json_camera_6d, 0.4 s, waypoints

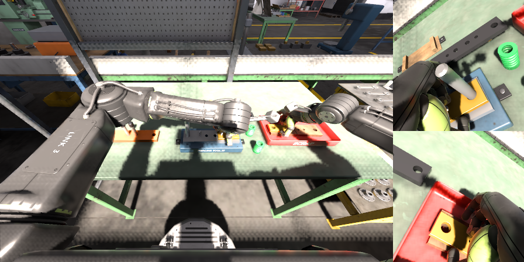R 357 -11 574, -10 66 74, 10 -74 67, 31, tips 16 15 107, 16 79 108, 6 44 74, -10 40 66, -22 39 59. L 121 18 516, 10 65 75, 2 75 -66, 31, tips 16 -16 107, 16 -79 108, 6 -44 77, -10 -40 65, -22 -39 59. Base. Head 0 48. Camera 438, 0 -67 -74
{"right": {"position": [0.357, -0.011, 0.574], "rotation": [-0.991, -0.136, -0.008, 0.095, -0.737, 0.669], "gripper": 0.031, "thumb": [0.016, 0.015, 0.107], "index": [0.016, 0.079, 0.108], "middle": [0.006, 0.044, 0.074], "ring": [-0.010, 0.040, 0.066], "little": [-0.022, 0.039, 0.059]}, "left": {"position": [0.121, 0.018, 0.516], "rotation": [0.995, -0.082, -0.065, 0.019, 0.752, -0.659], "gripper": 0.031, "thumb": [0.016, -0.016, 0.107], "index": [0.016, -0.079, 0.108], "middle": [0.006, -0.044, 0.077], "ring": [-0.010, -0.040, 0.065], "little": [-0.022, -0.039, 0.059]}, "base": [0.000, 0.000, 0.000], "head": [0.002, 0.836]}

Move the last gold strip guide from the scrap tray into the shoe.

{"right": {"position": [0.357, -0.005, 0.580], "rotation": [-0.991, -0.135, -0.008, 0.095, -0.737, 0.670], "gripper": 0.032, "thumb": [0.016, 0.015, 0.108], "index": [0.016, 0.079, 0.108], "middle": [0.006, 0.044, 0.074], "ring": [-0.010, 0.041, 0.065], "little": [-0.021, 0.040, 0.059]}, "left": {"position": [0.121, 0.020, 0.519], "rotation": [0.994, -0.083, -0.068, 0.018, 0.749, -0.662], "gripper": 0.031, "thumb": [0.016, -0.015, 0.108], "index": [0.016, -0.080, 0.108], "middle": [0.006, -0.044, 0.077], "ring": [-0.011, -0.041, 0.070], "little": [-0.022, -0.039, 0.060]}, "base": [0.000, 0.000, 0.000], "head": [0.001, 0.834]}
